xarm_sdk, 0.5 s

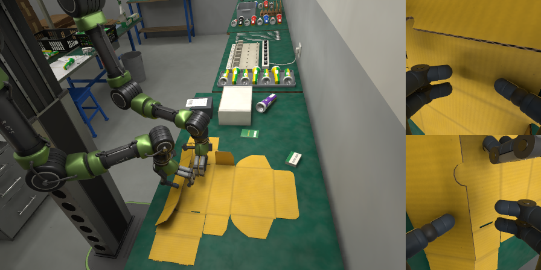R 409 -56 56, 47 0 -89, 89 0 47, 44, tips 0 -30 128, 12 32 131, -12 32 131. L 457 41 20, 0 -48 -87, 2 87 -48, 47, tips 0 33 130, 12 -31 131, -12 -31 131. Base. Camera 666 -632 796, -20 75 -63, 98 18 -11
right.set_servo_cartesian([409.1, -56.4, 55.7, 152.3, 0.0, 89.8])
right.set_gripper_position(299)
right.move_thumb(0.0, -29.5, 127.5)
right.move_index(11.5, 31.8, 130.5)
right.move_middle(-11.5, 31.9, 130.5)
left.set_servo_cartesian([457.1, 40.9, 19.7, -151.0, 0.4, 179.2])
left.set_gripper_position(317)
left.move_thumb(0.0, 32.6, 129.5)
left.move_index(11.5, -31.5, 130.8)
left.move_middle(-11.5, -31.5, 130.8)
base.move(0.0, 0.0, 0.0)

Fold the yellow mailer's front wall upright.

right.set_servo_cartesian([418.9, -56.1, 43.4, 151.9, 0.0, 89.7])
right.set_gripper_position(339)
right.move_thumb(0.0, -35.1, 131.5)
right.move_index(11.5, 31.9, 130.4)
right.move_middle(-11.5, 31.9, 130.4)
left.set_servo_cartesian([454.0, 41.6, 12.0, -150.2, -0.2, 179.2])
left.set_gripper_position(403)
left.move_thumb(0.0, 47.7, 133.6)
left.move_index(11.5, -31.7, 130.9)
left.move_middle(-11.5, -31.7, 130.9)
base.move(-0.1, 0.0, 0.0)
